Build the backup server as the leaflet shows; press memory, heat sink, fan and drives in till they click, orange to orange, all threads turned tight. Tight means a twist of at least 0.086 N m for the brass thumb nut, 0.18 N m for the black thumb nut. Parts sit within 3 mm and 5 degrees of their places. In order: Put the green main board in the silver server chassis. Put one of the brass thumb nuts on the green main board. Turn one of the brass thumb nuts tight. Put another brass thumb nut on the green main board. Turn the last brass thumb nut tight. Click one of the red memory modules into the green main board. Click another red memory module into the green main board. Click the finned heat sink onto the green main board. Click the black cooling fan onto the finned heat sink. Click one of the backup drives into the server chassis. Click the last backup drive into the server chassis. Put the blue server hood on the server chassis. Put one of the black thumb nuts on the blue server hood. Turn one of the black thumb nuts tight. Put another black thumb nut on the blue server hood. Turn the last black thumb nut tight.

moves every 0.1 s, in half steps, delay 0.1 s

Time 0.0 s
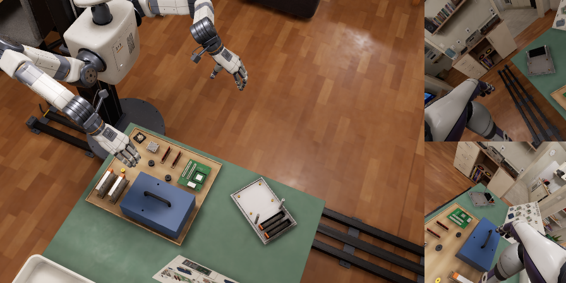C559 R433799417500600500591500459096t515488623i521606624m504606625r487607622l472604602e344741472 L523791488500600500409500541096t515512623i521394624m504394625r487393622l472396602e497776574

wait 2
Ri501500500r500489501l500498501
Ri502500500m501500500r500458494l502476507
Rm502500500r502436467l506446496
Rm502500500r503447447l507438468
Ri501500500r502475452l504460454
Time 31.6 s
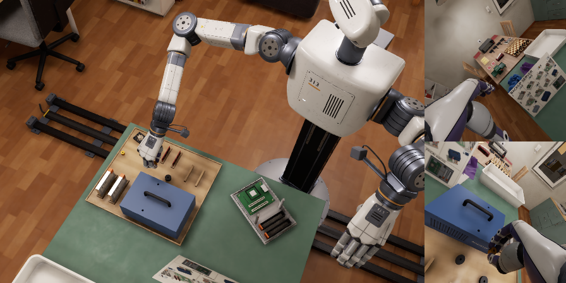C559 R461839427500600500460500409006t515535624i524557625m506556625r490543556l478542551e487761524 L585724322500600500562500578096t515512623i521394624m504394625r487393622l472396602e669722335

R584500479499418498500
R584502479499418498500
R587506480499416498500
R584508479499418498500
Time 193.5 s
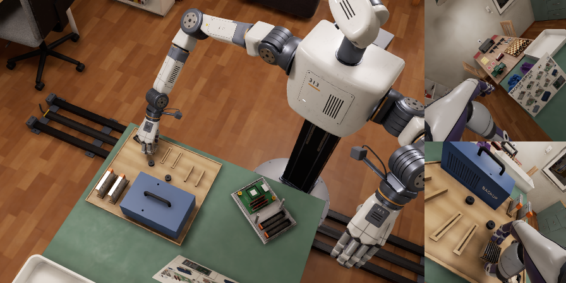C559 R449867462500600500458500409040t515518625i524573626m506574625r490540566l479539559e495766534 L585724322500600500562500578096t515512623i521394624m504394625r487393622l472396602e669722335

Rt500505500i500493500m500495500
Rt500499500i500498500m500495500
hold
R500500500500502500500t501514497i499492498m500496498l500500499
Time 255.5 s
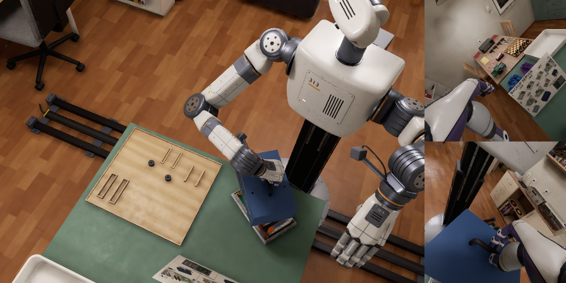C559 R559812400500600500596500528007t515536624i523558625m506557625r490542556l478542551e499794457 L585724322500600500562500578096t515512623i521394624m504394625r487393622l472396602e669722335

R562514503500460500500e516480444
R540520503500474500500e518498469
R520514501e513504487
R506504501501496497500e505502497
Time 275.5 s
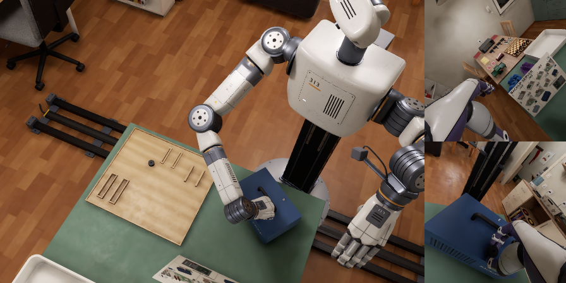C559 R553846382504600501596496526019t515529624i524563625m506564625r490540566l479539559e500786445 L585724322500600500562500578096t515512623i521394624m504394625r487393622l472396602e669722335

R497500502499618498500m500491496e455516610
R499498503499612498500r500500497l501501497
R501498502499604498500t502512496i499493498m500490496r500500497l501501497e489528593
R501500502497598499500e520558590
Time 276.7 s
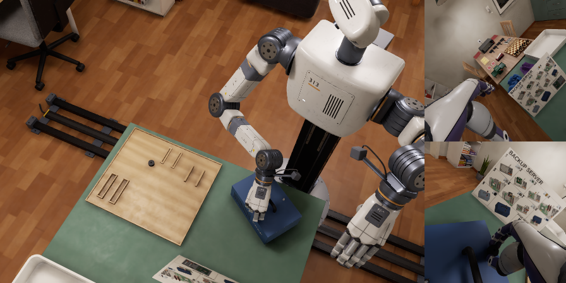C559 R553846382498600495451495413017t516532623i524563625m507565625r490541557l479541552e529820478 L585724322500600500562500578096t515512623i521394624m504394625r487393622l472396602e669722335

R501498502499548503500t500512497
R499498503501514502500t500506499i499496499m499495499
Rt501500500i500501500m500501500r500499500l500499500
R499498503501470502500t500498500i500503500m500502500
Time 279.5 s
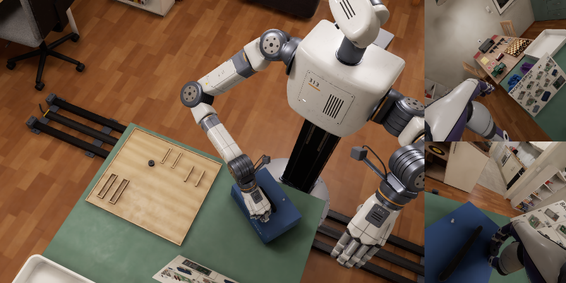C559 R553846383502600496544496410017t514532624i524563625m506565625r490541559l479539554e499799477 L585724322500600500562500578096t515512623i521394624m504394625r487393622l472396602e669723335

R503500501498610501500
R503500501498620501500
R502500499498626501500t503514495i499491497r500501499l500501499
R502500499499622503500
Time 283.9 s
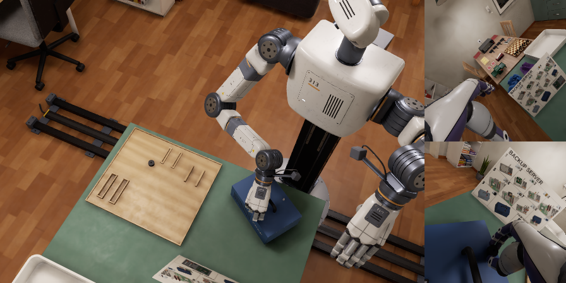C559 R553846382499600495460495408018t515530624i524563625m506563625r490541558l479540553e518815478 L585724322500600500562500578096t515512623i521394624m504394625r487393622l472396602e669722335

R506498501501548502500t502514496m500491497l500501499
R503498501t501507499i500496499m500496499
Rt500499500i501500500m500500499l500500501
R503500501500470500500t500497500i500502500m500502500l500499501
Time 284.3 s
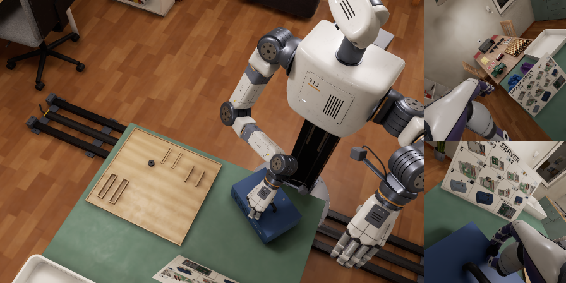C559 R553846382497600496433495426019t515530624i524564625m506563626r491541557l478541552e533821474 L585724322500600500562500578096t515512623i521394624m504394625r487393622l472396602e669722335

R501500502500422500500t500496500i499504500m500504500r500500501e409464533
R499500503500386500500m500503500
R497500502500374500500i500502500
R496500500499380498500m500500499
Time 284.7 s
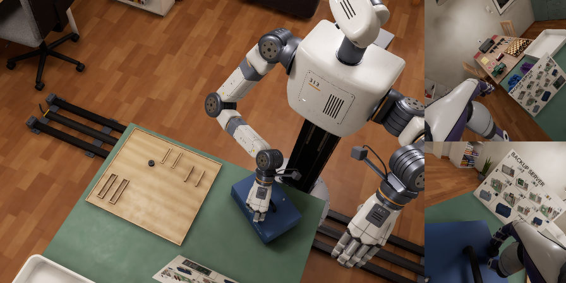C559 R553847382499600495496495400027t515526624i523568625m506568626r491541558l478540553e511811479 L585724322500600500562500578096t515512623i521394624m504394625r487393622l472396602e669722335

R496498500501392497500m500501500
R497498499501398497500r500500502l500500502
R496498498501404497500m500501500
R495498496499408498500
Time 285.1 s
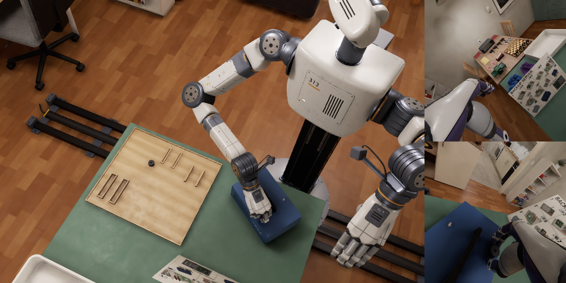C559 R553847383502600496565496424028t515526624i523568626m506568626r491541559l478540554e494794472 L585724322500600500562500578096t515512623i521394624m504394625r487393622l472396602e669722335

R495498496501406497500t500499500r500498503l501499503
R498498497502398499500r500498503
R500498496502390499500t500504500i500495500m500495500r499499506l501499505
R501500494502382499500l500500503
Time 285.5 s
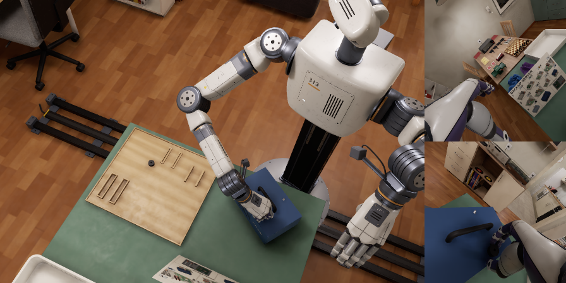C559 R552846382504600499599496484027t515526624i523567626m506568625r490539563l479539557e495787457 L585724322500600500562500578096t515512623i521394624m504394625r487393622l472396602e669722335

R501498494502388499500i500494500m500495500
R502496496502428499500t500504500m500500499r500501501
R500498500502484499500t500503499i500496499m500498499
R498500504500550500500t501509497i499494497m500496498r500501498l500500498
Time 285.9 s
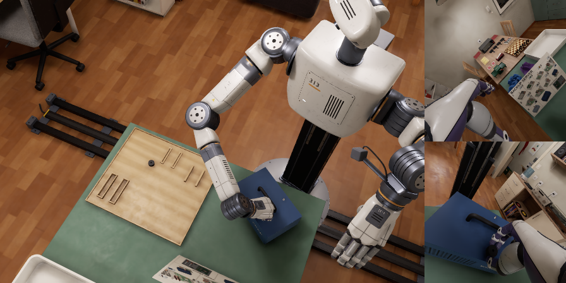C559 R553846381505600501594495535020t515529624i524565626m506564625r490540566l479539560e501785443 L586724321500600500562500578096t515512623i521394624m504394625r487393622l472396602e669722335

R499502506500596500500t501515495i499491496m500492497r500500497l501500497e460514590
R499500506500610500500t502516495
R500498504500608500500t504515496i499491498r500500497l501501497
R503498505499604498500t505514496i498491498r500500497e493534593
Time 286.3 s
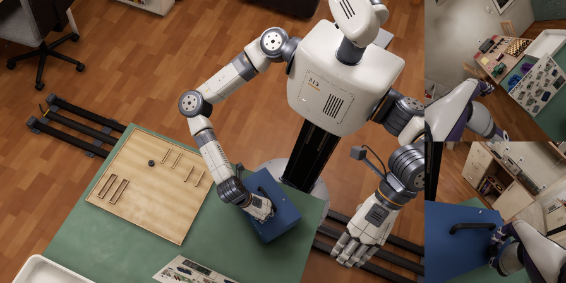C559 R552847382504600498593496465017t513531623i524564625m506563624r490540563l479539556e493788461 L585724322500600500562500578096t515512623i521394624m504394625r487393622l472396602e669722335

R503498505499600498500m499493498l501500498e523562590
R503500505499600498500r500500497l500500498
R505500504500602500500e555572562
R505500504498604501500t505514496r500501497l500500498
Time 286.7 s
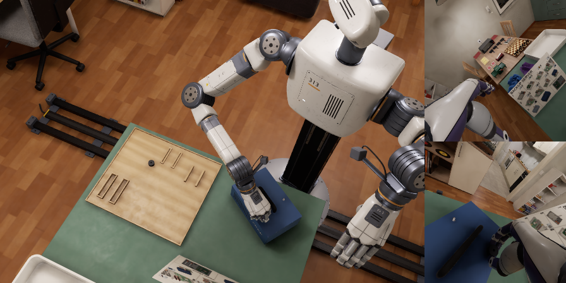C559 R553846382502600496548495413017t513531623i524564626m505563625r490540560l479540554e500800477 L585724322500600500562500578096t515512623i521394624m504394625r487393622l472396602e669722335

R507500503498612501500
R506500501498620501500r500501498l500501498
R506498501498626501500
R504498500500626500500e640566459
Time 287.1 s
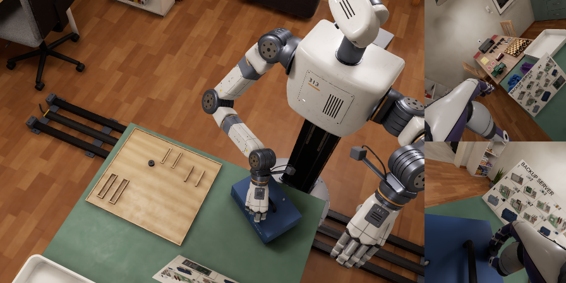C559 R553846382498600495470495405017t514531624i524564626m505563625r490541557l478541552e523818480 L585724322500600500562500578096t515512623i521394624m504394625r487393622l472396602e669722335

R504498500500594500500t505514496i498490497r500501499l500501499e595536455
R504498500499544503500t504512496
R504498500499512503500t502505499i500496499m500497499
Rt499500500i501500500m500501500r500499501l500499501
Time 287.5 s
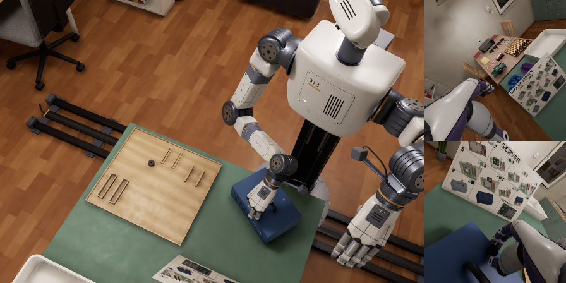C559 R553846382496600496434494425017t515531624i523564626m505562625r490542556l478541551e535822475 L585724322500600500562500578096t515512623i521394624m504394625r487393622l472396602e669722335

R503498501500466500500t500498500i500503500m500503500
R502500499500418500500t500496500i500504500m500504500e403464534
R498500501500384500500m500503500
R497500502502374499500t500498500i500502500
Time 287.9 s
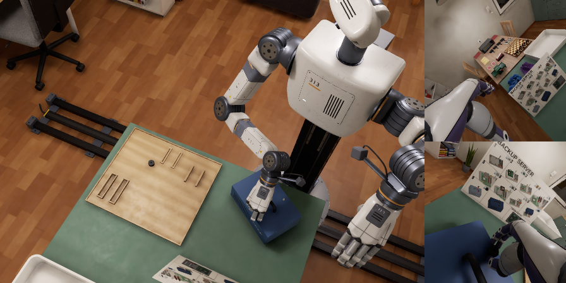C559 R553846382497600495465494407024t514528624i524568626m505567625r490541557l478540552e526819478 L586724322500600500562500578096t515512623i521394624m504394625r487393622l472396602e669722335

R497498502501382497500i500502500m500501500
R497498499501392497500t500499500i500501500r500500502l501500502
R496498498501400497500
R496498498501402497500
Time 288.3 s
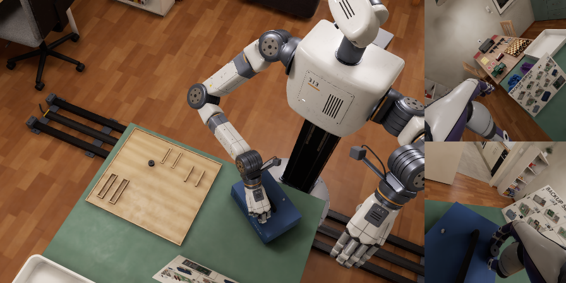C559 R553847383501600496552496415027t514527624i524570626m505568625r490541559l478540553e498798475 L585724322500600500562500578096t515512623i521394624m504394625r487393622l472396602e669722335

R495498496501404497500r500500502l500499502
R497498495501400497500t500499500m501501500l500499504
R500498496501394497500r500500502
R502498496501388497500i500499499r500500502l500500504
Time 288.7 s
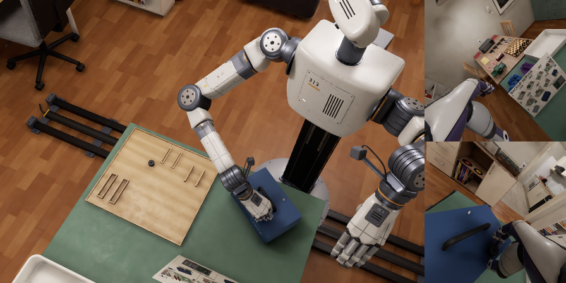C559 R552846382504600498595496468028t514526624i524570626m506569625r490541561l478539557e494789461 L585724322500600500562500578096t515512623i521394624m504394625r487393622l472396602e669722335

R502500496502382499500l500500502
R502498496502394499500t501499501r500500502
R502498496502436499500r500500502l501500501
hold
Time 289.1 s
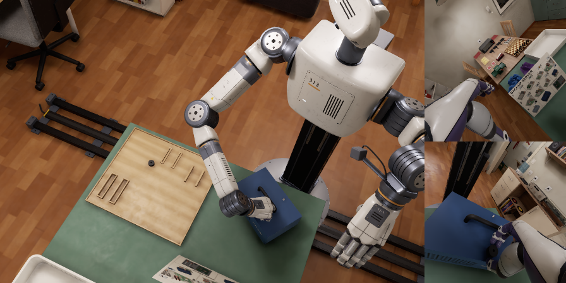C559 R553846381505600501594495534029t515525624i524569625m506569625r490541563l478539559e501786443 L585724321500600500562500578096t515512623i521394624m504394625r487393622l472396602e669722335

Rr500500502
hold
Rt500505499i500498500m500497500r500500502
R500500500t500506499i500497500m500495500
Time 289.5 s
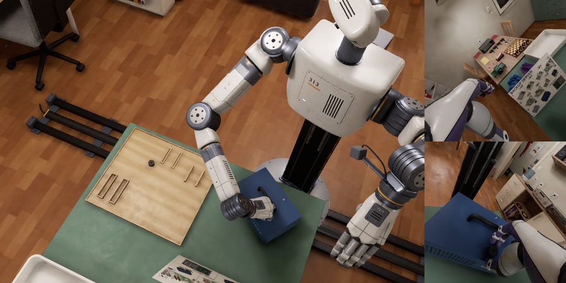C559 R553846382505600502593495536028t515525625i524568625m506568625r491541565l479539560e502786443 L585724322500600500562500578096t515512623i521394624m504394625r487393622l472396602e669722335

R500500500501498502500t500506500
R498500501i500497500m500495500
R498500501500504500500t500498500i500497500m499500500
R499502503500540500500i500497501m500501500
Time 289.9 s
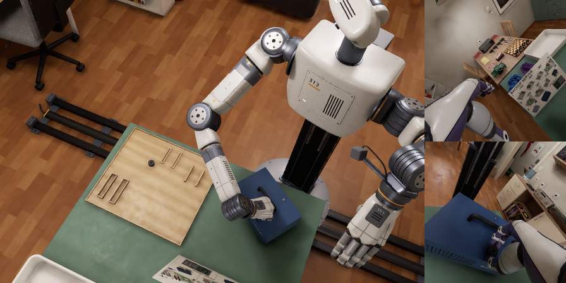C559 R553846382504600502593495535021t515529625i524565625m506565626r491541566l479539560e502786443 L585724322500600500562500578096t515512623i521394624m504394625r487393622l472396602e669722335

R499502503498588501500i500496501
R498502504498614501500t500507499i499499500m500496499r500500499e456518609
R498500504497616499500t501515497i499495498m500492498r499500497l500500498
R499500503499608498500t502521494i498492496m500489496l500500497e485522595
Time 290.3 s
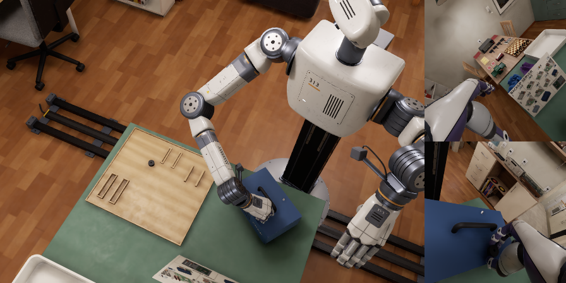C559 R552847382503600499595496468018t515531624i524564626m506565626r490541565l479539559e494790461 L585724322500600500562500578096t515512623i521394624m504394625r487393622l472396602e669723335

R501498502499602498500m500488495r500500497
R503498501497596499500t502518494i498490497m499486495r500500497l501500497
R503498501497596499500e537556557
R503498501497598499500m499487495r500500497l501501498
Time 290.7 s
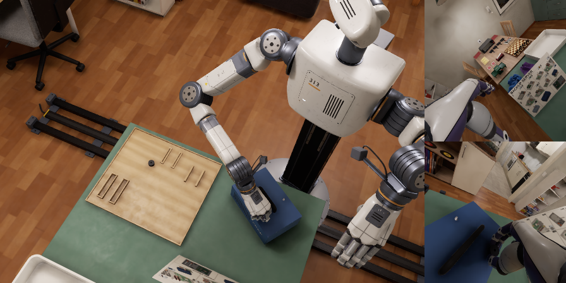C559 R553847383502600496551496414017t515532624i523563625m506565626r490540561l479539556e497797475 L585724322500600500562500578096t515512623i521394624m504394625r487393622l472396602e669722335

R502498499498604501500i499491497r500500497l500500498
R502500499499616503500
R502498499498624501500r500501497l500500498
R502498499498626501500e640574466
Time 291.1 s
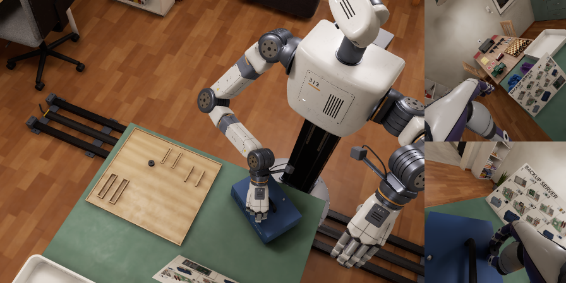C559 R553847382499600495475495403016t516532624i524563625m506565626r490540559l479540553e518815479 L585724322500600500562500578096t515512623i521394624m504394625r487393622l472396602e669722335

R500498500499604503500
R500498500501556502500r500501499l500501499
R498498501501518502500t500510497i499495499m500493498
Rt500501500i500499500m500499500r500500501l500500501
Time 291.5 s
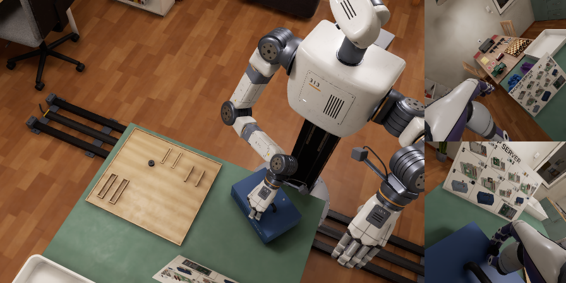C559 R553847382497600496434495425017t516532624i524563625m506564626r490542557l478541552e534822474 L586724321500600500562500578096t515512623i521394624m504394625r487393622l472396602e669722335

R499498503501478502500t500498500i500502500m500502500r500499501l500499501
R498500501501432502500t500496500i500504500m500504500
R497500502503392501500t499496499i500504499m500505499e375444538
R495500503502374499500t499497500
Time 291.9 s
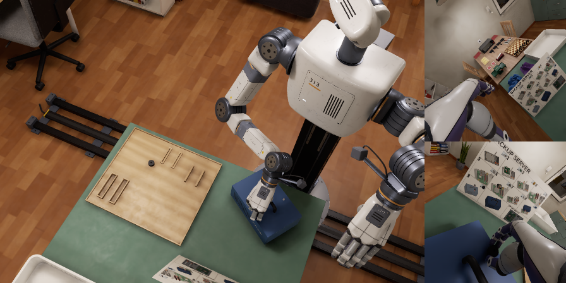C559 R553847382497600496469495405025t516528624i524567625m506568626r490541558l478540553e521816478 L586724322500600500562500578096t515512623i521394624m504394625r487393622l472396602e669722335

R497500502501376497500t499498500i500502500m500501500r500500501l501500501
R498500501501386497500t499498500r500499503l500500503
R500498500501392497500m500499500r500500506
R497498499501396497500
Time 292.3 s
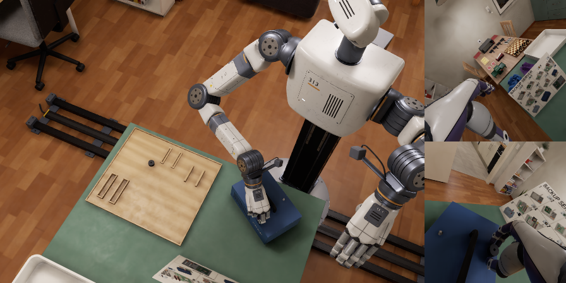C559 R553847383500600496549496413029t515526624i524569625m506570626r491540561l478540555e498799476 L585724322500600500562500578096t515512623i521394624m504394625r487393622l472396602e669722335

R496498498500402496500l500500502
R496498498501400497500r500500502
R500498496501396497500r500500502
R501498494501390497500t500503501i499495500m500494500l501499503
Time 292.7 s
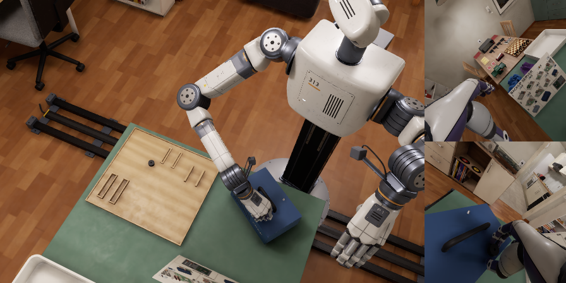C559 R552847382503600498594497465029t515525624i524569625m506569626r491540565l478540557e494788462 L585724322500600500562500578096t515512623i521394624m504394625r487393622l472396602e669722335

R502498496502384496500
R503498498503388498500t500504500i500495500
R502498499502428499500t500505500i500495500m500501499
R500498500502484499500t500505500i500499500
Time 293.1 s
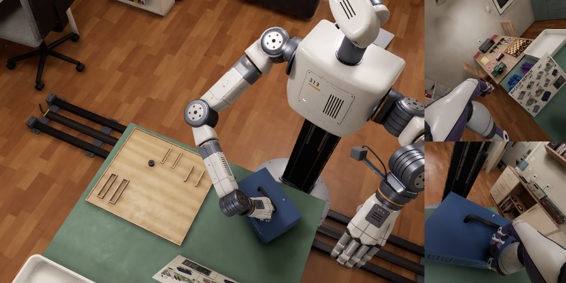C559 R553847382504600501595496531021t515528625i524565626m506564626r491541566l479539560e500786446 L585724321500600500562500578096t515512623i521394624m504394625r487393622l472396602e669722335

R499498503500548500500t500505499i499497499m500496499
R498500504500596500500t501512496i499493498m500491498r500500498l500501498
R500500504499616498500t503519493i498489496m499488496r500500497l501500497
R500500504499618498500t504519493
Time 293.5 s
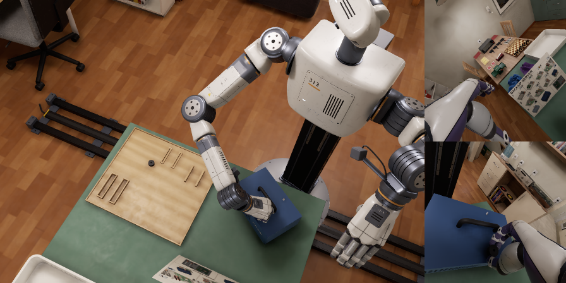C559 R552847382504600500598496481018t514531624i524564626m506564625r491541564l479539558e496789457 L585724322500600500562500578096t515512623i521394624m504394625r487393622l472396602e669722335

R502498503497608499500t504519493i498488496m499488495r499500497l501500497
R502498503497600499500t504519494m500489496r499500497e499528577
R502498503499596498500l500500498
R505498504499598498500r500500497l500500498
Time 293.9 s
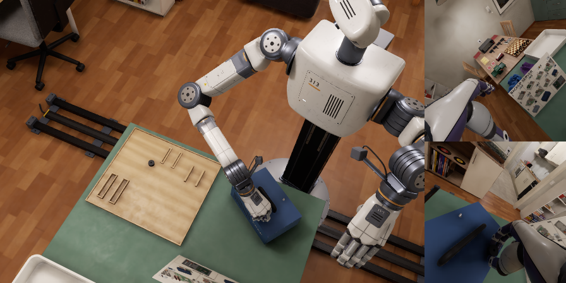C559 R553847382503600497562496422017t514531624i524563625m506563625r490540561l479539555e495794473 L585724322500600500562500578096t515512623i521394624m504394625r487393622l472396602e669722335

R504498502498602501500
R504498502498610501500t505519494r500501497l500501498
R504498502498618501500
R504498500498626501500
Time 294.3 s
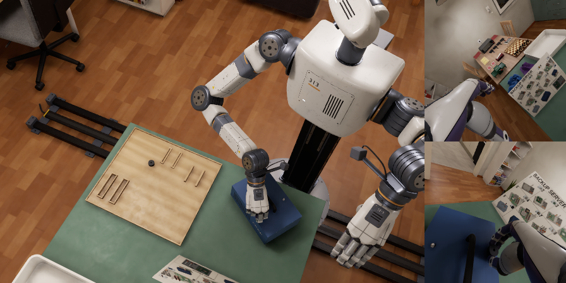C559 R553847382500600496502496400017t513531624i524563625m506564625r490541558l479540553e505806479 L585724322500600500562500578096t515512623i521394624m504394625r487393622l472396602e669722335

R504498500498626501500m499488495r500501498l500501499
R503498501498592501500t508519494
R499498503499546503500t508517494i498492497m499488495
Rt504507498i499497499m500493498r500500501
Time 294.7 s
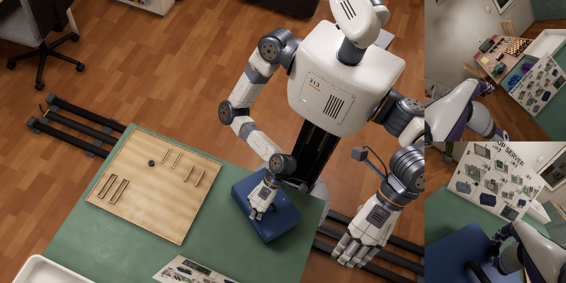C559 R554847382496600496435495424016t511532624i524561625m506566626r490542557l478541552e532821474 L586724321500600500562500578096t515512623i521394624m504394625r487393622l472396602e669722335

Rt500499500i500501500m500499500l500499501
R496498505500476500500t500497500i500503500m500502500
R498498504500440500500t500495500i500505500m500504499e427472528
R497500502500414500500t501494500i500505500r500500502l501500502
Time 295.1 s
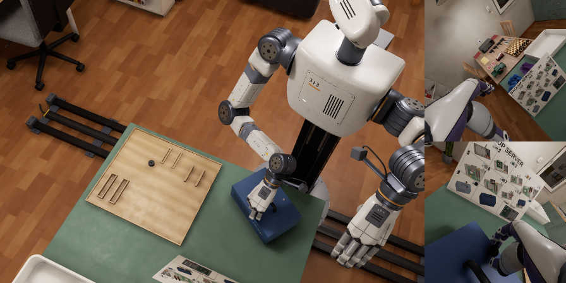C559 R553846382496600495450494414022t512529624i524565625m506568626r490542558l478540553e526819476 L586724322500600500562500578096t515512623i521394624m504394625r487393622l472396602e669722335

R497500502502406499500t502495500i499505500r500499504l501498503
R497500502502404499500t503498501i500503500m500500499l501499505
R500498500501404497500i500501500m500499500
R500498500501404497500r500500502
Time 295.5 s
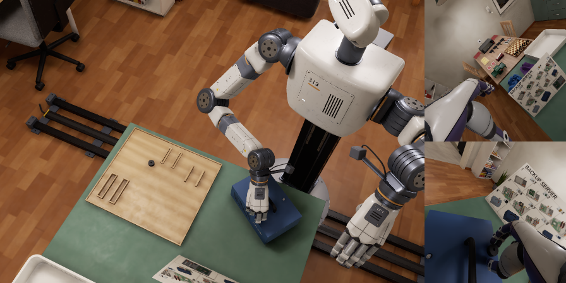C559 R553847383499600496514496401030t514525624i524569625m506569625r490541562l479539557e506807479 L585724322500600500562500578096t515512623i521394624m504394625r487393622l472396602e669722335

R497498499501406497500t501500500r500500502l500500502
R496498498498432497500r500500502e444436469
R496496498498468497500r500500502
R500498500r500500502l500500501
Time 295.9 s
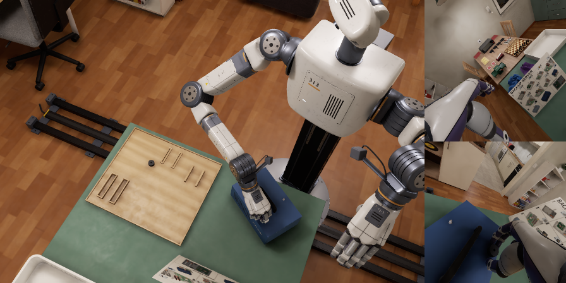C559 R553847382502600496557495418029t515525624i524569625m506569625r490541564l478539559e495795474 L585724322500600500562500578096t515512623i521394624m504394625r487393622l472396602e669723335

Rr500500502
hold
Rt500505500i500496500m500495500
R501500497
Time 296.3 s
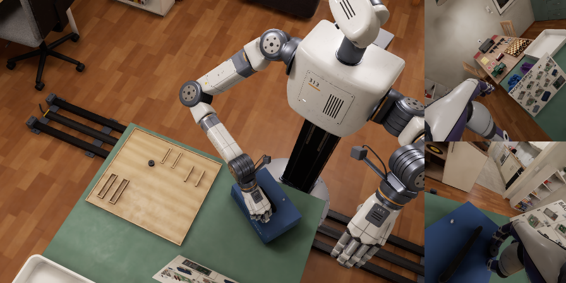C559 R553846382502600496558495418028t515525624i524568625m506568625r490540566l478539560e495794474 L585724322500600500562500578096t515512623i521394624m504394625r487393622l472396602e669722335

Rt500505500i500496500m500495500
Rt500505500i500496500m500499500
Rt500499500i500496500
Ri500495500
R500500500502512499500t501509498i499497499m500494498
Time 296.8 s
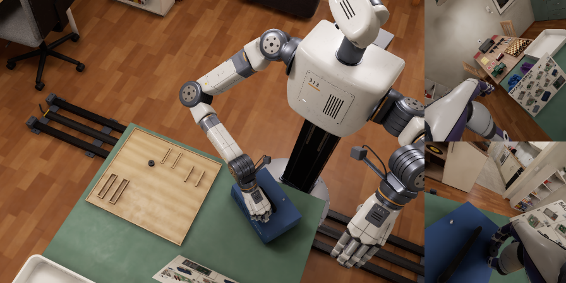C559 R553846382503600496558495418022t515528625i524564626m506565626r490540566l478539560e495795473 L585724322500600500562500578096t515512623i521394624m504394625r487393622l472396602e669722335

R500502500502548499500t502519494i498493497m499490496r500500497l501501498
R501500502500580500500
R501498502497570499500t503520493i498492497m499491496l501501497
R499498498498536501500t505521493i498491497m500488495r500500497l501500497
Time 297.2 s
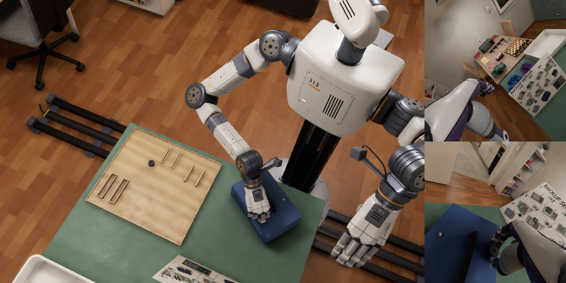C559 R553846382502600495521495402017t512532624i524562625m506565626r490541563l479540557e502804478 L585724322500600500562500578096t515512623i521394624m504394625r487393622l472396602e669723335

Rt506523492i498490497m500485494
Rt508525491i498489497m499483493r500500497l500500498
Rt508526490r500500497l500500498
R497498499498514501500l500500498
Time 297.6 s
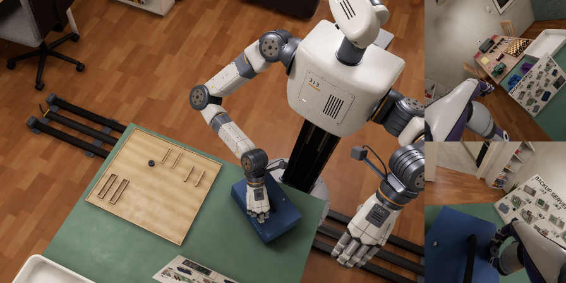C559 R553846382501600495517495402016t512532624i523560625m506564625r490540560l479540555e504805478 L585724322500600500562500578096t515512623i521394624m504394625r487393622l472396602e669722335

R499500498501558502500r500501497l500501498
R499500498500588500500
R497498499498566501500t510527490l500501498
Ri499492496m499483492r499501499
